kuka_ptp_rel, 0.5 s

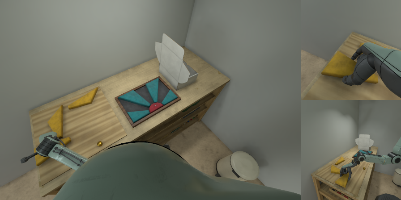R joints -51 15 86 -6 -61 40, 470 510 43, -11 32 -94, 95 32 0, 46, tips 20 12 149, 19 101 150, 8 52 83, -13 49 74. Torso joints 747. Base. Camera 100 -19 857, 56 -15 -82, -27 -96 0

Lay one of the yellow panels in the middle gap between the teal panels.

PTP_REL {A1 1.97, A2 -1.37, A3 8.80, A4 -1.32, A5 -7.47, A6 1.57}
GRIP(31.2)
SET_middle({middle_x 0.0, middle_y 0.1, middle_z -4.5})
SET_ring({ring_x 0.0, ring_y 1.3, ring_z -4.3})
